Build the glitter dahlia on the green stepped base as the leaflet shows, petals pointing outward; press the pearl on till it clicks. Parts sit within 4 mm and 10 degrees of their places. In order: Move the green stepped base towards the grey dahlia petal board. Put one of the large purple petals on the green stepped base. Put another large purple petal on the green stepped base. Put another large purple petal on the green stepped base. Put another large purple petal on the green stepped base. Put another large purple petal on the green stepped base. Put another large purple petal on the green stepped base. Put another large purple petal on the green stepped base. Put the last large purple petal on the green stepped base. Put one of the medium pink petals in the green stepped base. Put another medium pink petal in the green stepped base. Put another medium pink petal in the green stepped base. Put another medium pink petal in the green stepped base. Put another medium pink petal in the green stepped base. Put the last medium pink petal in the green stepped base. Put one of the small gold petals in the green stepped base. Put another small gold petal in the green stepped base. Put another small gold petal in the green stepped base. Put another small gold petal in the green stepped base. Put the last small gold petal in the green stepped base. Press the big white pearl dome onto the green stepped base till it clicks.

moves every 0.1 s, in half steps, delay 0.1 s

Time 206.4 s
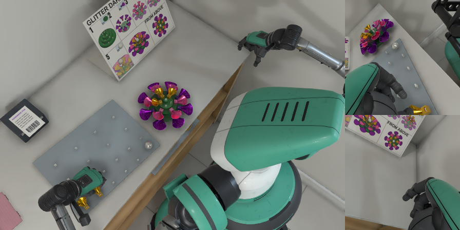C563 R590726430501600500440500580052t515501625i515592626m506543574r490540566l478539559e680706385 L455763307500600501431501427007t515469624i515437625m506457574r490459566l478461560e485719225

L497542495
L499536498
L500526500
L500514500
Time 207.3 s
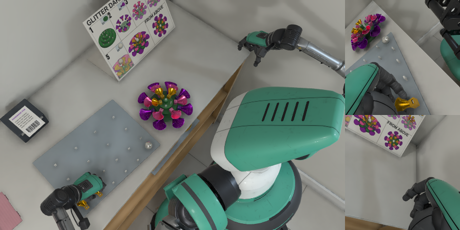C563 R590726430501600500440500580052t515501625i515592626m506543574r490540566l478539559e680706385 L455772306500600500431500428009t515470624i515436625m506457574r490459566l478461560e485719225

L506528504
L505524502
L503518501
hold
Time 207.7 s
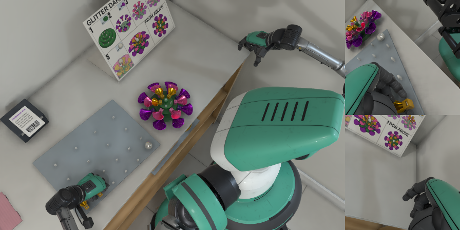C563 R590726430501600500440500580052t515501625i515592626m506543574r490540566l478539559e680706385 L456778307500600499431499428011t515472624i516435625m506457575r490459566l478461560e484719225

hold
hold
Lt500496500i500504500
hold
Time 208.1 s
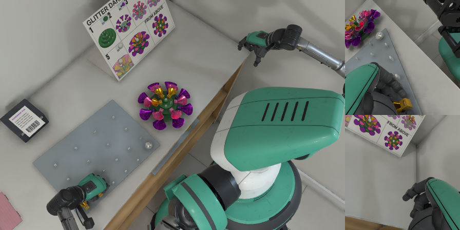C563 R590726430501600500440500580052t515501625i515592626m506543574r490540566l478539559e680706385 L456778307500600499431499428010t515471624i516436625m506457575r490459566l478461560e484719225

Lt500496500i500504500
Lt500497500i500504500
Lt499497500i500504500
Lt499499500i500505500
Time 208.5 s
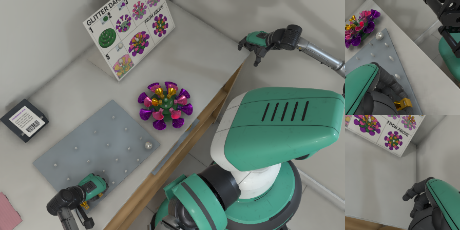C563 R590726430501600500440500580052t515501625i515592626m506543574r490540566l478539559e680706385 L456778307500600499431499428004t515467624i516440626m506457574r490459566l478461560e485719225

L500500500i500502500
Lt501495499i501505498m500500499r500500499l501500499
Lt502490497i502509496m500500497r500500497l501500497
Lt502488496i502510496
